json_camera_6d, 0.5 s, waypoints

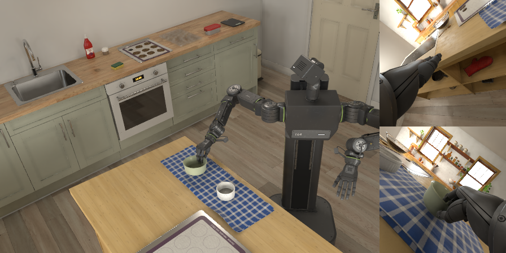R 68 184 1987, -19 98 12, -62 -2 -79, 2, tips 12 36 103, 20 50 105, 3 50 105, -8 36 47, -18 35 43. L 680 276 1634, 5 87 49, 49 -45 74, 25, tips 46 -87 62, 23 -121 81, 3 -128 86, -15 -122 82, -34 -103 71. Camera 2217, -10 -82 -56
{"right": {"position": [0.068, 0.184, 1.987], "rotation": [0.764, 0.219, -0.607, -0.618, -0.024, -0.786], "gripper": 0.002, "thumb": [0.012, 0.036, 0.103], "index": [0.020, 0.050, 0.105], "middle": [0.003, 0.050, 0.105], "ring": [-0.008, 0.036, 0.047], "little": [-0.018, 0.035, 0.043]}, "left": {"position": [0.680, 0.276, 1.634], "rotation": [-0.869, -0.203, 0.451, 0.492, -0.454, 0.743], "gripper": 0.025, "thumb": [0.046, -0.087, 0.062], "index": [0.023, -0.121, 0.081], "middle": [0.003, -0.128, 0.086], "ring": [-0.015, -0.122, 0.082], "little": [-0.034, -0.103, 0.071]}}

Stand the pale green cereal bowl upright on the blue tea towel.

{"right": {"position": [0.068, 0.185, 1.988], "rotation": [0.763, 0.221, -0.607, -0.619, -0.017, -0.785], "gripper": 0.018, "thumb": [0.013, 0.025, 0.104], "index": [0.021, 0.059, 0.105], "middle": [0.004, 0.061, 0.105], "ring": [-0.008, 0.036, 0.048], "little": [-0.018, 0.034, 0.044]}, "left": {"position": [0.680, 0.276, 1.634], "rotation": [-0.869, -0.203, 0.452, 0.492, -0.455, 0.742], "gripper": 0.026, "thumb": [0.047, -0.087, 0.062], "index": [0.023, -0.120, 0.081], "middle": [0.003, -0.128, 0.086], "ring": [-0.015, -0.121, 0.082], "little": [-0.034, -0.103, 0.071]}}
